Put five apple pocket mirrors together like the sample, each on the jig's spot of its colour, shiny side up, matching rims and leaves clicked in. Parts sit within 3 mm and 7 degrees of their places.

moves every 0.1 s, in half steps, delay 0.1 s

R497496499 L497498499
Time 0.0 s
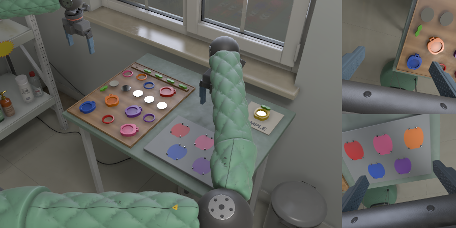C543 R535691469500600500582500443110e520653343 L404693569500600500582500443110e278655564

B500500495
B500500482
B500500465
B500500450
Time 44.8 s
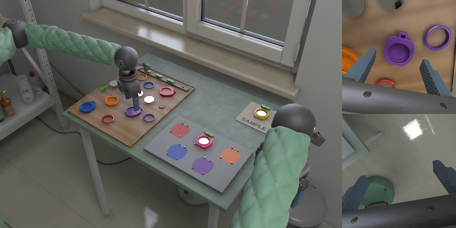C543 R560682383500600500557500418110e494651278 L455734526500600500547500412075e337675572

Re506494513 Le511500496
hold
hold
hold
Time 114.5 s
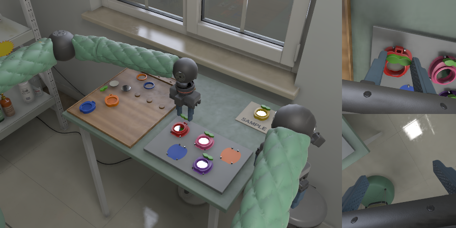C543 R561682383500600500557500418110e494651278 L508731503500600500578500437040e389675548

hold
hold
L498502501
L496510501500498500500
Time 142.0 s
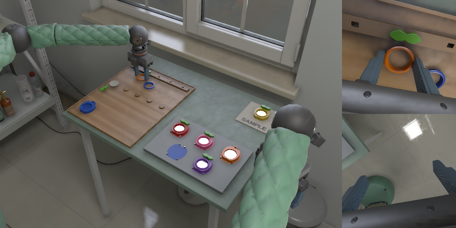C543 R560682383500600500557500418110e494654278 L461744586500600500579500439048e335681573

L498498501500500500500
L497498499
L499482498
L501454496e518484496
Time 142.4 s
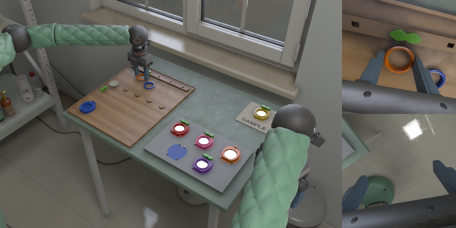C543 R560682383500600500557500418110e494654278 L461744586500600500579500439048e334681573

L512432479e528476495
L528424454e545474491
L544442432e559482486
L556460419
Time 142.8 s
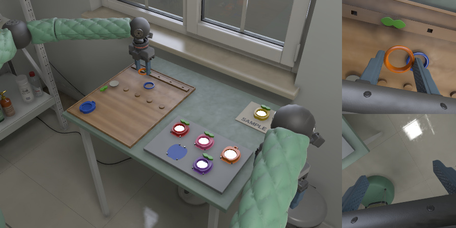C543 R560682383500600500557500418110e494653278 L465731580500600500579500439048e337676572

L560484411
L561494409
L561496409e581502472
L561496409e584500469
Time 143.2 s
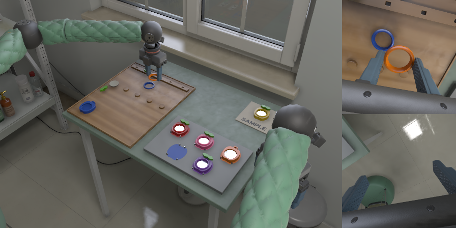C543 R561682383500600500557500418110e494653278 L479728561500600500579500439048e350675569

L561494409e585504464
L561498407e588510461
L563498406e585508458
L562500411e586506455
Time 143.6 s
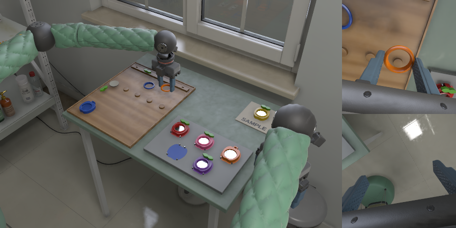C543 R561682383500600500557500418110e494653278 L492727541500600500579500439048e365674563

L561496409
L561496407
L561496407
L561498409e586506438
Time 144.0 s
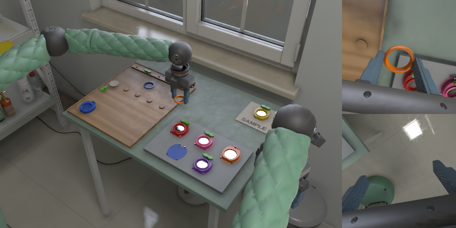C543 R561682383500600500557500418110e494654278 L506727522500600500579500439048e380674554

L563496408e586502432
L561496409e583504429
L561498407e584506424
L561498409
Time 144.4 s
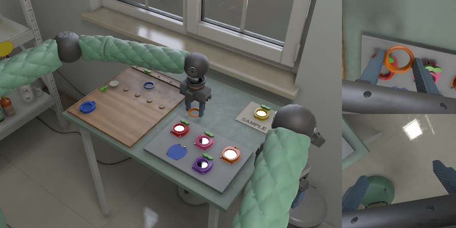C543 R561682383500600500557500418110e494653278 L520727502500600500579500439048e396673542

L560496411
L563496406
L561496409e577504403
L561498407e578506395
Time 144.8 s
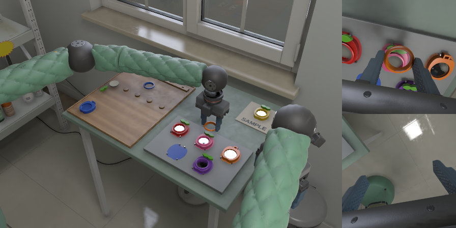C543 R561682383500600500557500418110e494653278 L533728483499600500579500439048e411674527

L559504414e571508395
L553518420
L540526439
L520526466
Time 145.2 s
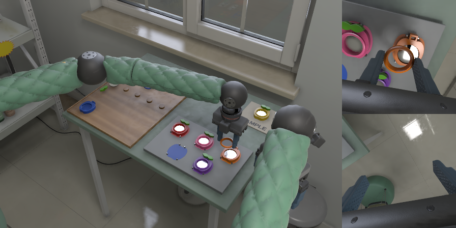C543 R561682383500600500557500418110e494654278 L546731465499600500579501439048e424674508

L506522487
hold
hold
hold
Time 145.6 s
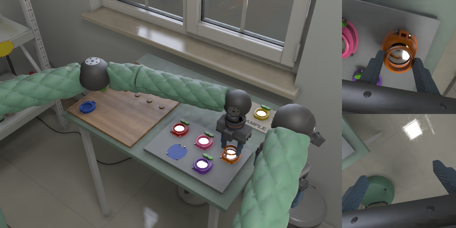C543 R560682383500600500557500418110e494653279 L548735462500600500579500439048e427677503

hold
hold
hold
L494496502
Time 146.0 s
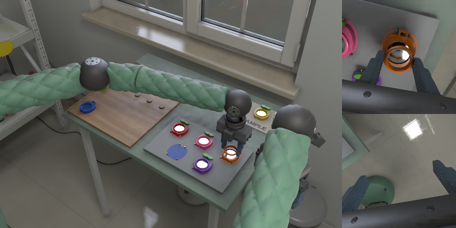C543 R561682383500600500557500418110e494653278 L548735462500600500579500439048e427677503

hold
hold
hold
L498508501
L498518501
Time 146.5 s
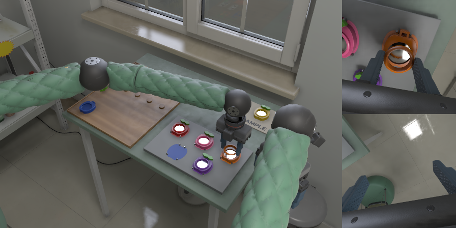C543 R560682383500600500557500418110e494653278 L548734462500600500579500439048e427677503

L496520499
L496514499
hold
L498498501
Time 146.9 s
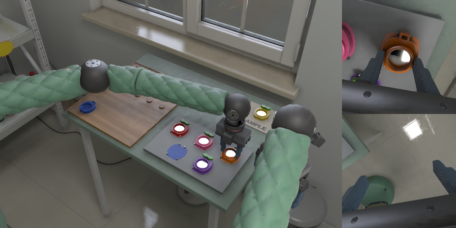C543 R561682383500600500557500418110e494653278 L548739462500600500579500439048e427679503

hold
hold
L496498501500500500510
L496498501500500500507
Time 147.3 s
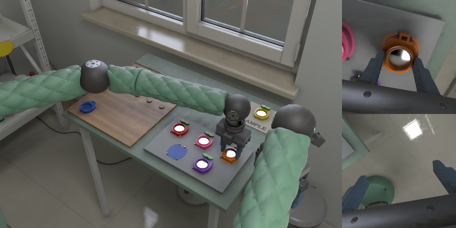C543 R560682383500600500557500418110e494653278 L548739462500600500579500439048e427680503

hold
hold
L497496499
L497488499
L498480501
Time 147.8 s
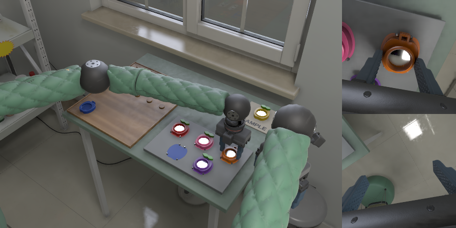C543 R560682383500600500557500418110e494653278 L548739462500600500579500439055e427680503

L496482501
hold
hold
hold
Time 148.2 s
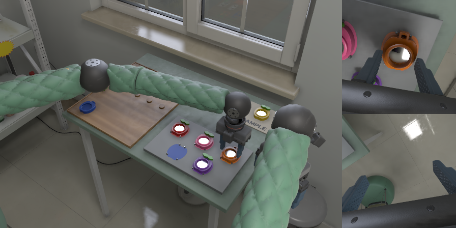C543 R560682383500600500557500418110e494653278 L548737462500600500579500439055e427679503

L497496499500500500481
hold
hold
L496496501
hold
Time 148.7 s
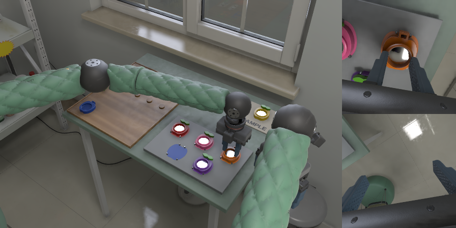C543 R560682383500600500557500418110e494653278 L548737462500600500579500439036e427678503

hold
L498500501
L498508501e511508477
Re505498509 L496518499e511514477
L496528499e510524475
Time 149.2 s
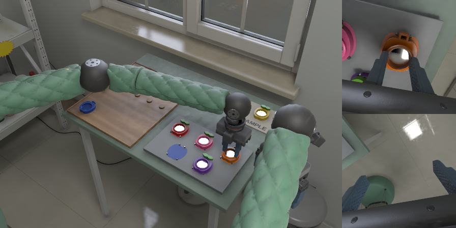C543 R560683383500600500557500418110e494654279 L548738462500600500579500439036e427678503

L496536499
R498504501500500500500 L496538499
L496524501
L496500501
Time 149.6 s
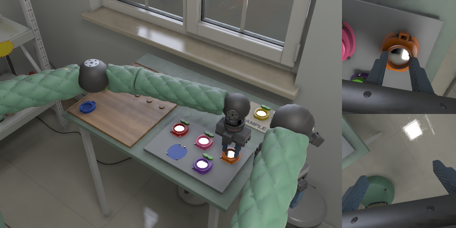C543 R560682383500600500557500418110e494652278 L548738462501600501579500439036e427679502

L496490501
L496488501
hold
hold
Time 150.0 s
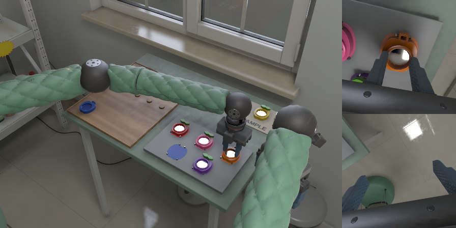C543 R561683383500600500557500418110e494652278 L548737463500600500579500439036e427678502

hold
hold
L491474510500500500522
L481452526
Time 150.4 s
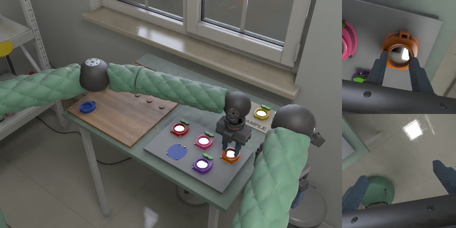C543 R560682383500600500557500418110e494652278 L548736463500600500579500439036e427678503

L466448554e480482534
L449466579e465488559
L442480594e456498568
L440492595e453508567
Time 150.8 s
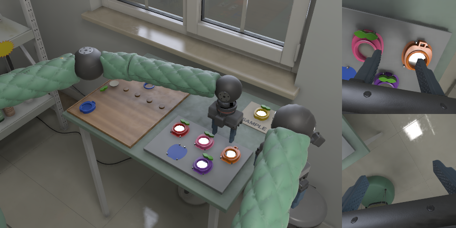C543 R560682383500600500557500418110e494652278 L540728475500600500579500439058e420673514

L441496592e453510561
L441498592e450510558
L440496595
L442496594
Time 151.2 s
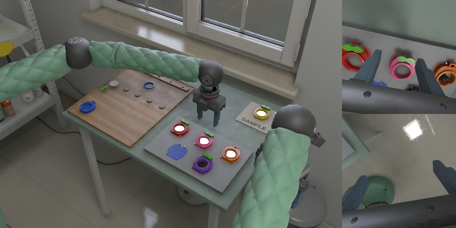C543 R561682383500600500557500418110e494653278 L528727495500600500579500439058e408673531

L442498594500498500500
L440498595e449504547
L441496592
L441494592
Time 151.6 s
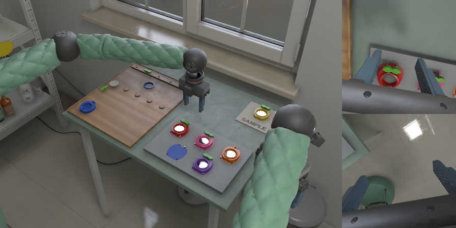C543 R560682383500600500557500418110e494653278 L516727515500600500580500439058e393674544

L440498595
L442498594e450506534
L442498594e452502532
L440496595500498500500e451504530
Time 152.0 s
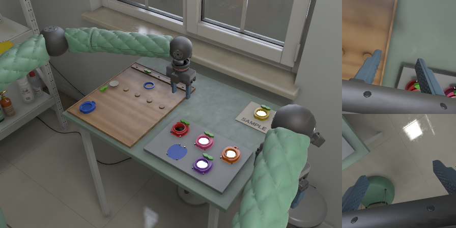C543 R560682383500600500557500418110e494653278 L504727535500600500580500440058e380674555

L439498593e454508527
L440496595e454508525
L442498594e459508521
L441498597e458508519
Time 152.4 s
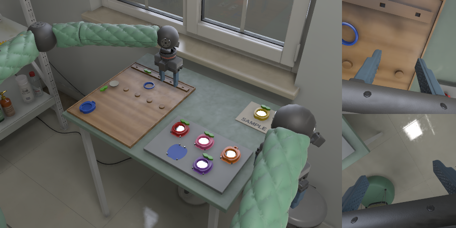C543 R560682383500600500557500418110e494653278 L492727555500600500580500440058e366674562

L440498595e460506518
L441498592e465506514
L440498595500498500500e464506512
Re510502516 L441500592e469508513
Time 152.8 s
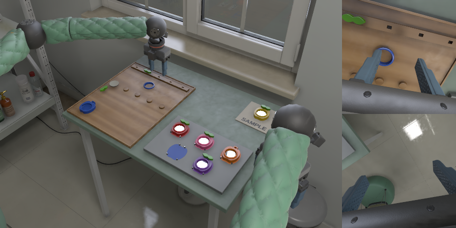C543 R560682383500600500557500418110e494653278 L480727575500600500580500440058e354674567

L444508589e475512509
L450518577e483516506
L467520552
L480522528
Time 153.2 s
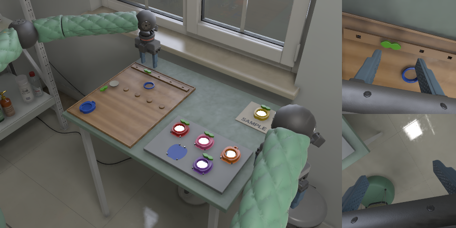C543 R560682383500600500557500418110e494653278 L469730593500600500581500441058e344675571

L494516508
hold
L497498499
hold
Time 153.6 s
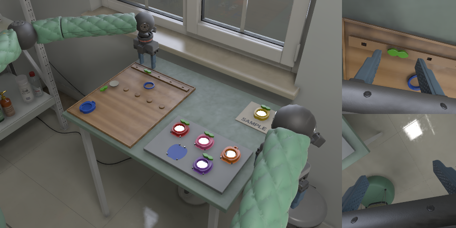C543 R561682383500600500557500418110e494653278 L468733595500600500581500441058e343676571

hold
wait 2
L499498498
hold
hold
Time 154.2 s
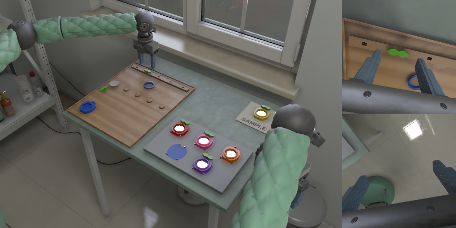C543 R560682383500600500557500418110e494653278 L468733595500600500581500441058e343676571

hold
L496506499500502500500
L493516498
L493528498
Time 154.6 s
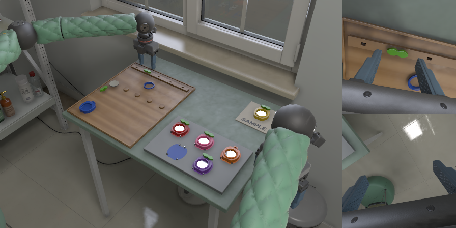C543 R560682383500600500557500418110e494653278 L468734595500600500580500440058e343676571

L494530500
L496526501
L498518501
L498508501
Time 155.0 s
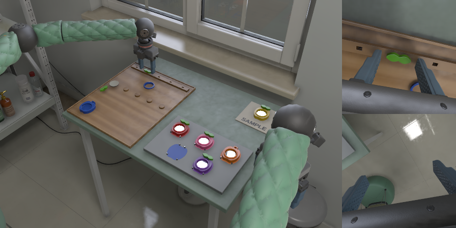C543 R560682383500600500557500418110e494653278 L467741595500600500580500440058e342679571

hold
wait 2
L497498499500500500474
hold
hold
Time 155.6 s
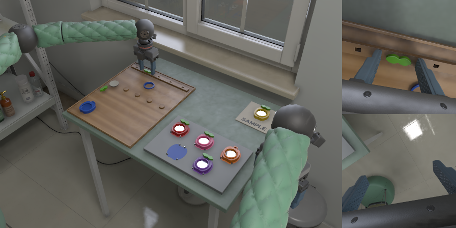C543 R560682383500600500557500418110e494653278 L467741595500600500580500440058e342680571

hold
hold
hold
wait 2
L501470496
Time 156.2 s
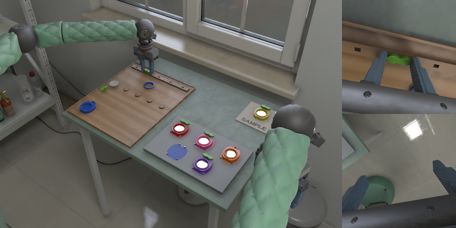C543 R560682383500600500557500418110e494653278 L467741594500600500580500440040e342680571

L508442487e525480493
L525432462e537476489
L538440438e550482485
L551462421e563488480
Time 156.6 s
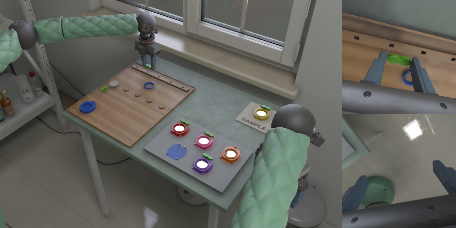C543 R560682383500600500557500418110e494653277 L471731589500600500580500440040e344676571

L558480412
L560494411
L560496409
L558496412e574504468
